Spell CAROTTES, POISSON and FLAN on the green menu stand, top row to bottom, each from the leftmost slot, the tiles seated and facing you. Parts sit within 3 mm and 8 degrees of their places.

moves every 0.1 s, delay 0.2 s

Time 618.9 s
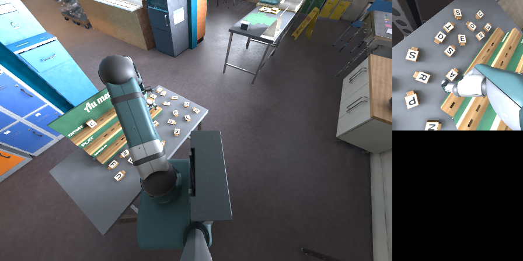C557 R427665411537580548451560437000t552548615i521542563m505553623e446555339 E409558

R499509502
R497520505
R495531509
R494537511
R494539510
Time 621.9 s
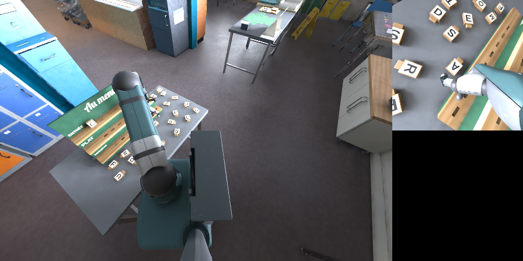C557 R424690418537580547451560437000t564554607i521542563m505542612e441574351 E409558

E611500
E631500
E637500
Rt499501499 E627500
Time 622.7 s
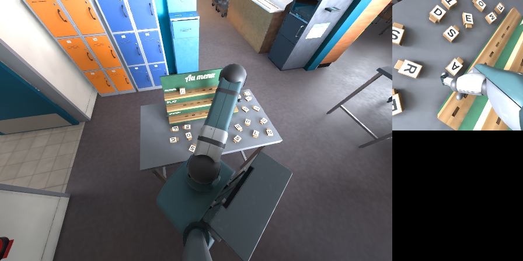C557 R585690414560580504420560495000t564557605i521542563m505542612e547574357 E457558

hold
hold
hold
hold
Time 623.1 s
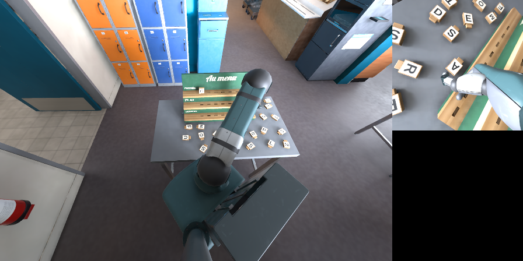C557 R599690407560580499420560501000t563558604i521542563m505542612e556574353 E462558

R500503493500502500500t500499500
R501507487500504500500
R501512486500504500500
R501516490500503500500
R500518495
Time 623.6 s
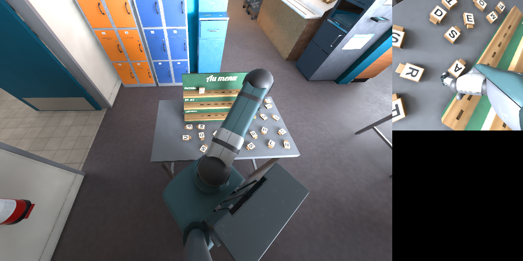C557 R599693403560580497420560504000t563557604i521542563m505542612e557574352 E462558

R501517499
R501514501
R500509500
R499506500
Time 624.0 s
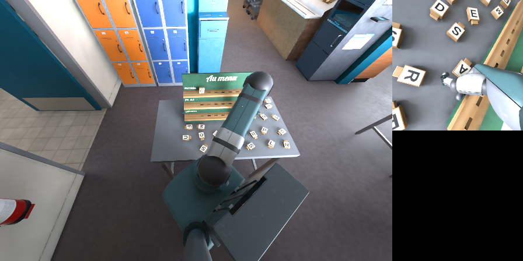C557 R599700402560580496420560505000t563557604i521542563m505541612e558577353 E462558

R499504501
R497502501
R494501501500499500500
R492500501
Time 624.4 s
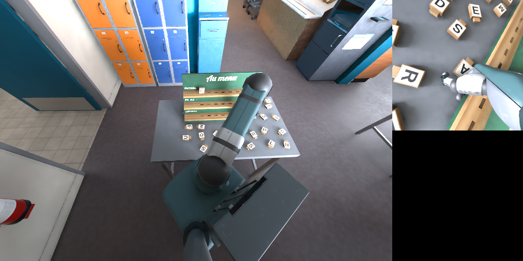C557 R599701402560580496420560505000t563557604i521542563m505541612e558579354 E462558

R491499501500498500500
R491499501
R491499501500499500500
R491500501500499500500
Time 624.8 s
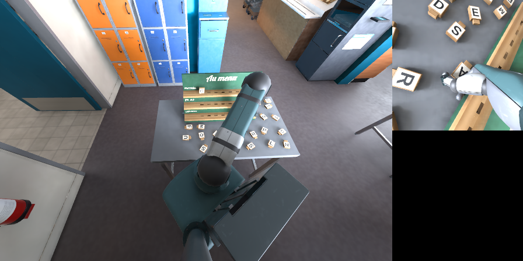C557 R595701402560580498420560503000t563557604i521542563m505541612e556577355 E462558

R491500501500498500500
R492500501
R492500501500499500500
R494499500
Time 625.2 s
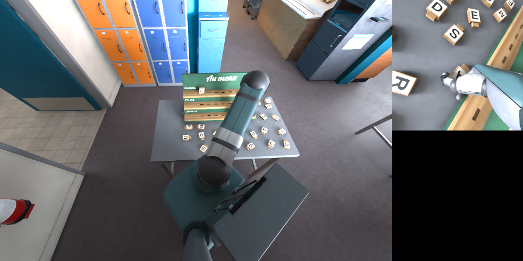C557 R592702402560580499420560501000t563557604i521542563m505541612e555576355 E462558

R497499499
R500500498
R500501498
R500502499
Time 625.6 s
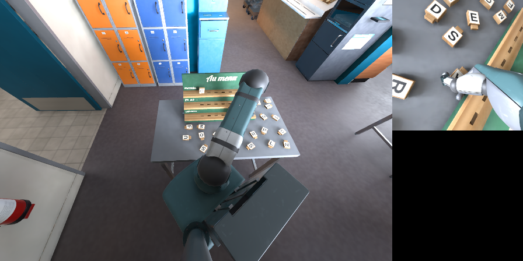C557 R591702402560580499420560501000t563557604i521542563m505541612e554575355 E462558

R500502499
hold
R500501500
hold
Ri500501501
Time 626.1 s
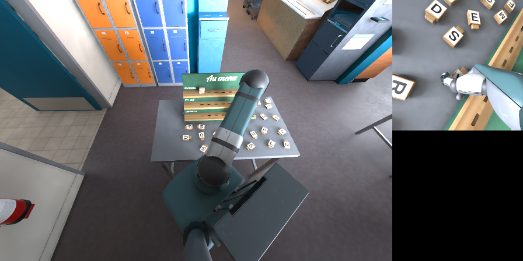C557 R591702402560580499420560501000t563557604i520542563m505541612e554576355 E462558

R500501500
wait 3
R500502500i501501502
hold
hold
R500503500
Ri500500501
hold
hold
R500503500t492507500i500501501
hold
Rt492507500
Rt492507499i500500501
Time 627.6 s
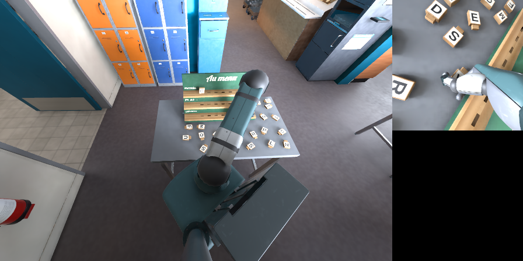C557 R591702402560580499420560501000t558560604i521542564m505541612e554576355 E462558

Rt492507499
Rt492507499
Rt495504499
hold
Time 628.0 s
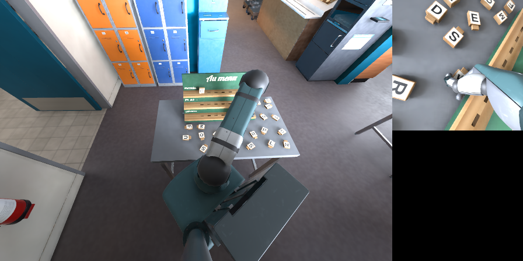C557 R591702401560580499420560500000t554563605i521542564m505541612e554576355 E462558

hold
R500503501m500501500
hold
Rt497503500
Rt497502500
hold
hold
Rt493506499
hold
Rt495504500
R500503501t496503500
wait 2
Rm500501500
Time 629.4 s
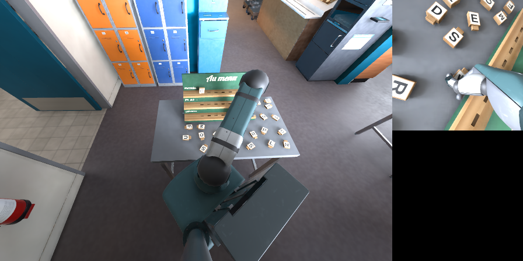C557 R591702401560580499420560500000t553564606i521542564m505542612e554576355 E462558

hold
Rt497502500
hold
hold
R501498499
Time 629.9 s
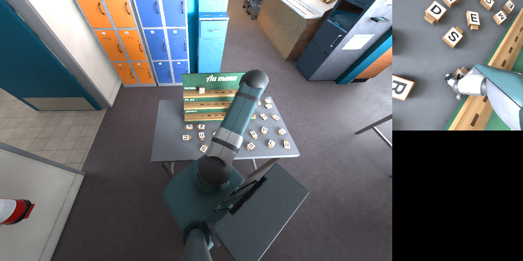C557 R590702402560580499420560501000t555563606i521542564m505542611e554576355 E462558

R500494498
R500490494t497502499m500499500
R498490490500501500500m500498499
R498497490
R498506491500501500500
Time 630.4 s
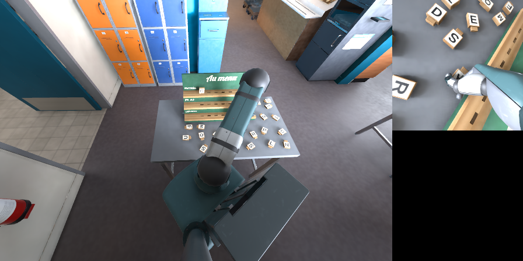C557 R590699400560580499420560501000t555563606i521542564m505544612e554572353 E462558

R499511494
R500510497
hold
hold
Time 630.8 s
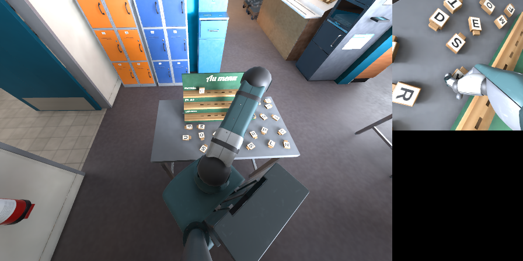C557 R590701397560580498420560502000t556562606i521542564m505543612e554573353 E462558

hold
Rt506491503
hold
Rt507490503
